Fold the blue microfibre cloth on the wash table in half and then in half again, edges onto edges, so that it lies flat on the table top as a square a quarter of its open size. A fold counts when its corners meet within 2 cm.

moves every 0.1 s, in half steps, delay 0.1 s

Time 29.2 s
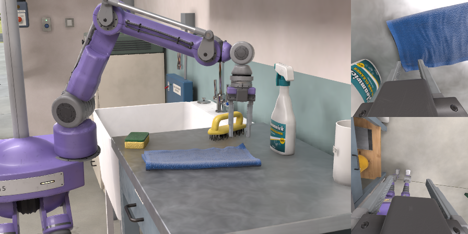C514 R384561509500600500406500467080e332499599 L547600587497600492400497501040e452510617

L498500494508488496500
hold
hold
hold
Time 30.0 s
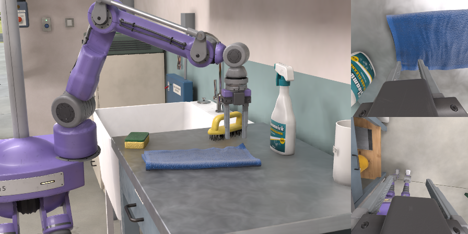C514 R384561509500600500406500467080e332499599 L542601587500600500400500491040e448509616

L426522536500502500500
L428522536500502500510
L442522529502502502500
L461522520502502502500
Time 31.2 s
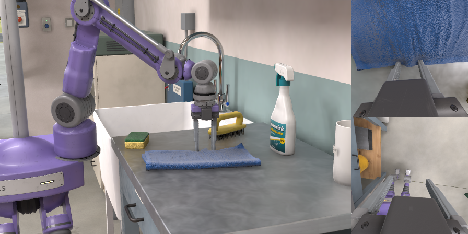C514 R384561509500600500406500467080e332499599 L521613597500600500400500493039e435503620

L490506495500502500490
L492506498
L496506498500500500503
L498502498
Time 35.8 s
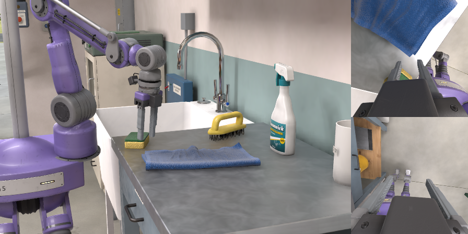C514 R384561509500600500406500467080e332499599 L476601595490599510431500428037e400500636

L502540498496500498500
L502538498496500498500
L500536498498500498500
L500530500500500498488
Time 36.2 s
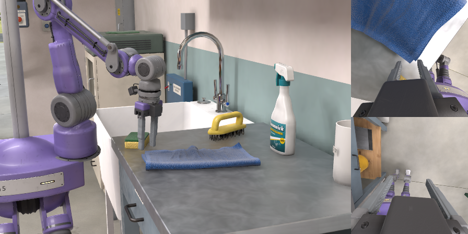C514 R384561509500600500406500467080e332499599 L476609594492599507431500428037e403499634

L500518500
L502506498500500500490
L502500496500500500490
L502500496500500500490
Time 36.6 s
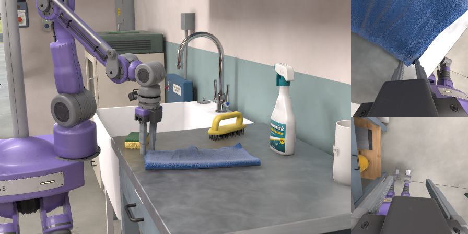C514 R384561509500600500406500467080e332499599 L476613594493599507431500428025e405499633

L502500496500500500490
L502500498500500500490
L502500498500500500490
L502500500500500500490
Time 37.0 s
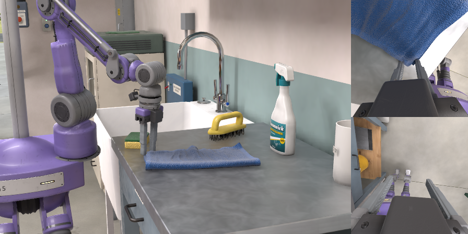C514 R384561509500600500406500467080e332499599 L477613593493599507431500428027e406499632

L500500500
L500498500500500500490
L500494498500500500492
L502488498500500500492
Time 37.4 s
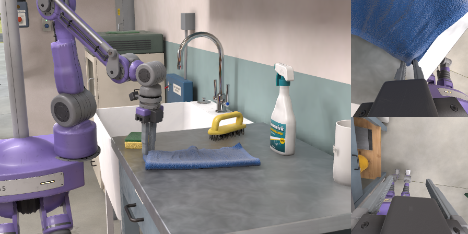C514 R384561509500600500406500467080e332499599 L477612593493599507431500428017e406499632

L504480498500500500491
L504478496500500500495
L502484496
hold
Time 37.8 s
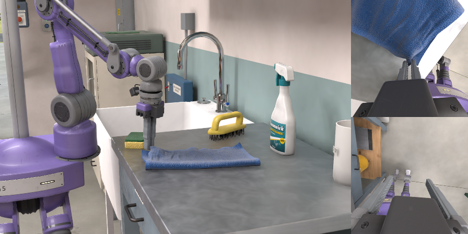C514 R384561509500600500406500467080e332499599 L478608593493599507431500428004e404499633

L500500500
hold
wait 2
L507490490498500500500
L511480479496500498500
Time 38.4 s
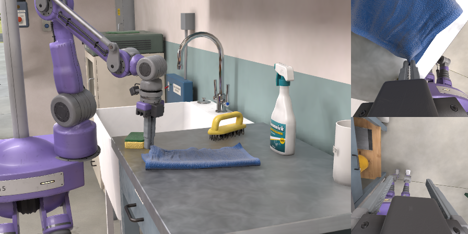C514 R384561509500600500406500467080e332499599 L478608593493599507431500428003e404499634

L520466465494500494500
L527456453492500492500
L529452444492500492500
L532454438492500492500
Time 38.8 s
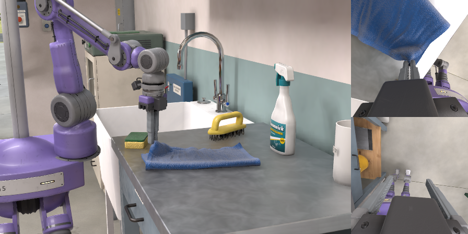C514 R384561509500600500406500467080e332499599 L482601586496600504431500428003e404499634

L534460434
L534464432
L534470430498500500500
L532476434
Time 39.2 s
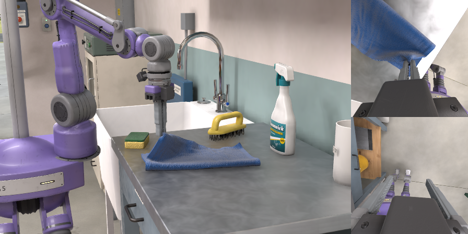C514 R384561509500600500406500467080e332499599 L489592572500600501430500428003e410499631

L523484447
L516488465
L507494482
hold
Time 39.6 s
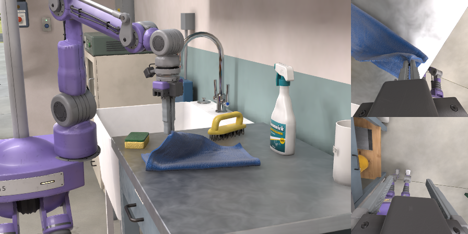C514 R384561509500600500406500467080e332499599 L494588560500600500430500428003e417499625

L500500500
hold
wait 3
L491504512
L481510523500498500500
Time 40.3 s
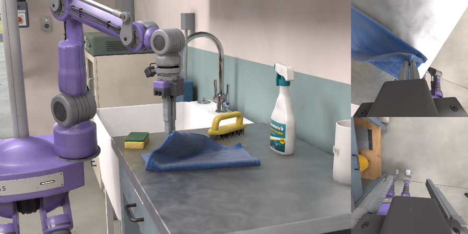C514 R384561509500600500406500467080e332499599 L495588560500600500430500428003e418500625

L468518538500496500500
L459524550500496500500
L455530555500496500500
L455534555
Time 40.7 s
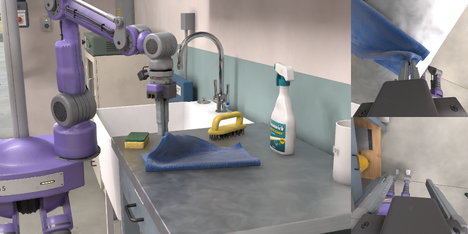C514 R384561509500600500406500467080e332499599 L488591567500600500432500427003e411499630

L461538552
L465540548
L472542540
L478542533
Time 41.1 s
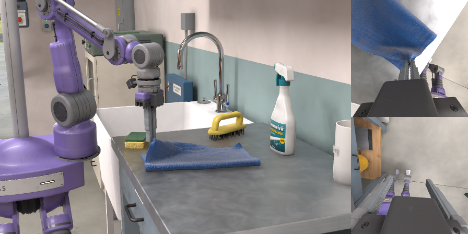C514 R384561509500600500406500467080e332499599 L480600578500600499433500426003e403499637

L484540527
L487538523
L489534517
L493528514500498500525
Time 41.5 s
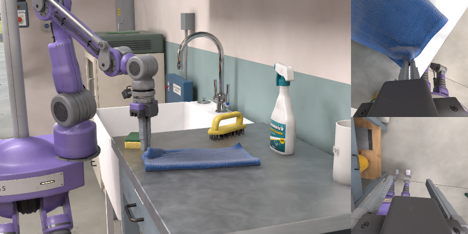C514 R384561509500600500406500467080e332499599 L475608585500600500433500426003e401499637

L498516508
hold
hold
hold
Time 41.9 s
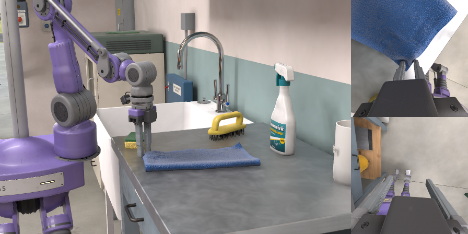C514 R384561509500600500406500467080e332499599 L475612586500600499433500426027e402499637

hold
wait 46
L500484500
L504466500500502500500
L522456499500506500500
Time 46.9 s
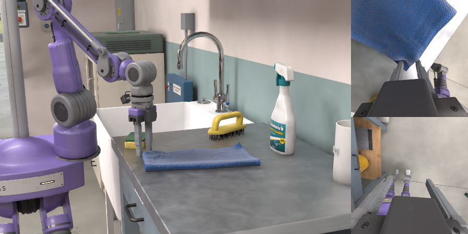C514 R384561509500600500406500467080e332499599 L475611586500600500433500426028e401499637

L540454496500510500508
L545464493502512500500
L537476492502510500500
L520488497500506500500
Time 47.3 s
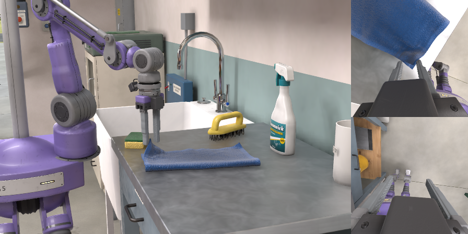C514 R384561509500600500406500467080e332499599 L481602586500600500429500430037e401499636

L506496500
hold
hold
hold
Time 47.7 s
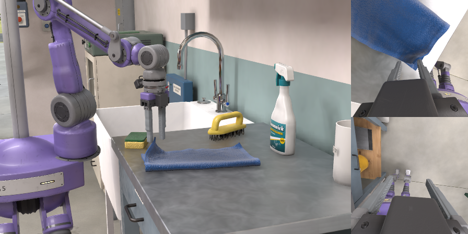C514 R384561509500600500406500467080e332499599 L484600585500600500427500432036e402499635

hold
L500500500
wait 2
L498500498500510500500
L494502496500522500513
L488502491500536500500
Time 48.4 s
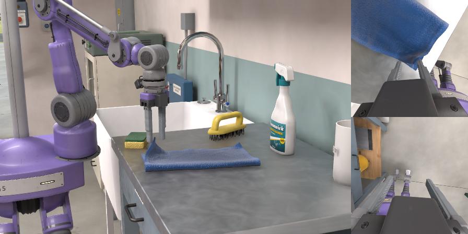C514 R384561509500600500406500467080e332499599 L484600585500600500423500436036e402499635

L485502489500548500523
L483504489500558500500
L481506489500560500505
L474512494500548500500
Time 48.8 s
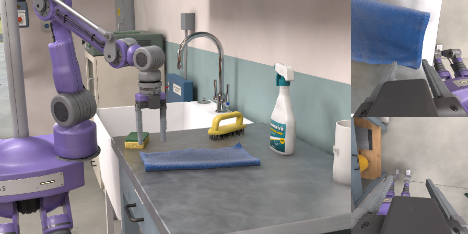C514 R384561509500600500406500467080e332499599 L480601583500600500405500468064e402499636

L466520502500532500500
L461528512
L457532518500504500500
L457528522
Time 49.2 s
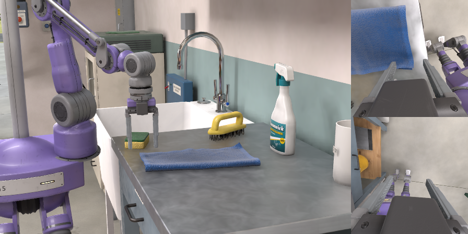C514 R384561509500600500406500467080e332499599 L474605583500600500401500488064e400500639

L459518522
L467492518
L477466513
L487458509
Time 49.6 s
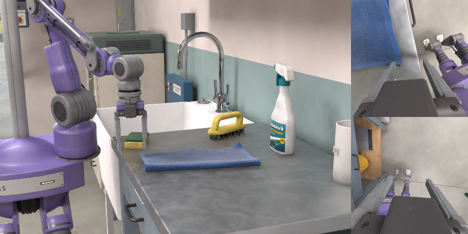C514 R384561509500600500406500467080e332499599 L465607588500600500401500488064e394501646

L496464504
L500478502
hold
L500500500
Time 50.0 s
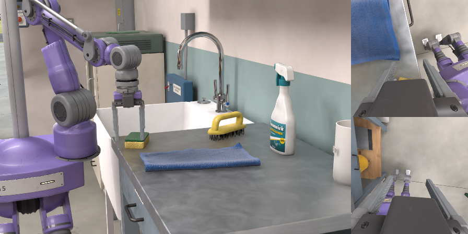C514 R384561509500600500406500467080e332499599 L464601589500600500401500488064e388503650

hold
L504500498
L520500499
L542500498500498500500
L572500496
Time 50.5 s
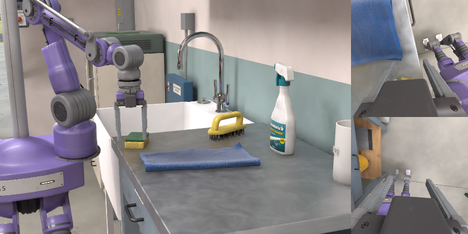C514 R384561509500600500406500467080e332499599 L467601589500600500401500488064e389503649

L596500496500496500491
L608500496500496500500
L610500496500496500500
L612500497
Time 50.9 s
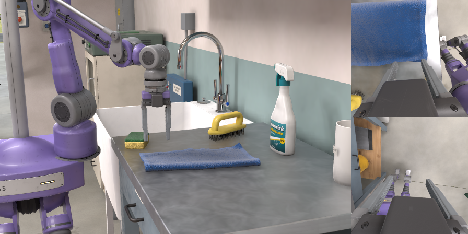C514 R384561509500600500406500467080e332499599 L487601588500600500401500485055e402499635

L612500497500496498500
L613500495500496498500
L611500494500496498490
L610500496500496498500
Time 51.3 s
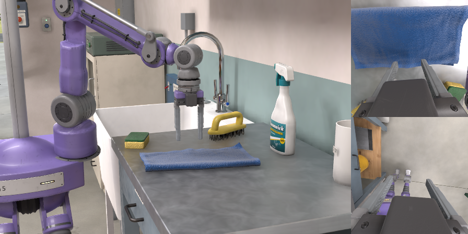C514 R384561509500600500406500467080e332499599 L512601587500600500402500482055e421500624

L610498496500496500500
L610498496500496500500
L604500496500496498495
L582500497
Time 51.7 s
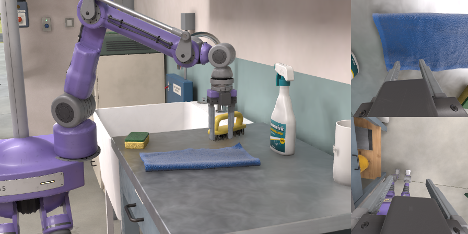C514 R384561509500600500406500467080e332499599 L536600587499600500402499479040e440505617

L556500497
L526500500
L508500500
hold
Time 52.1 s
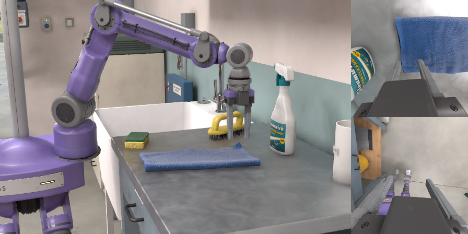C514 R384561509500600500406500467080e332499599 L546601586500600500402500479040e450510615

hold
L498512498
L498524498
L498534498
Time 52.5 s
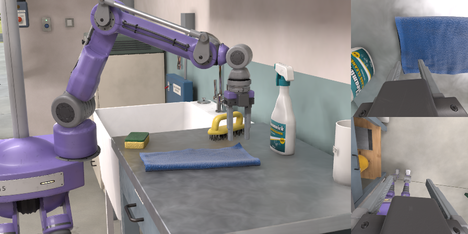C514 R384561509500600500406500467080e332499599 L546602586500600500402500479040e451510615

L498538498500500500504
L498536498
L498530500
L500526500
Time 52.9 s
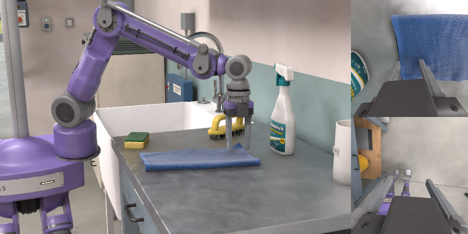C514 R384561509500600500406500467080e332499599 L545610586500600500402500479044e453512614

L498522500500500500485
L494512500
L490506497500500500490
L488506497500500500490
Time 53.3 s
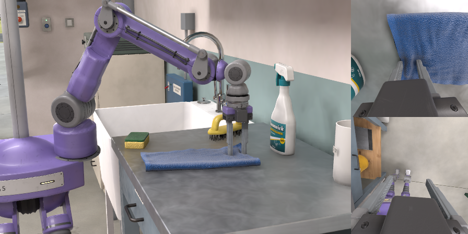C514 R384561509500600500406500467080e332499599 L544613586500600500402500479030e454512614

L486504497500500500490
L484506495500500500490
L486506495500500502490
L490504497500500502491
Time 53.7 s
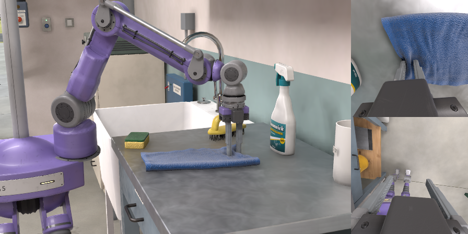C514 R384561509500600500406500467080e332499599 L542613585501600500402501479013e452511614

L496506498500500500494
L498506500500500500494
L498504500500500500495
L498500500
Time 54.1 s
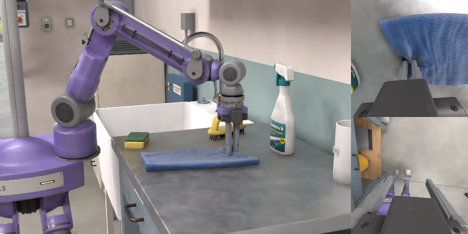C514 R384561509500600500406500467080e332499599 L541613585500600500402500479008e451511614

L496494498
L494486498
L494482500
L496486500
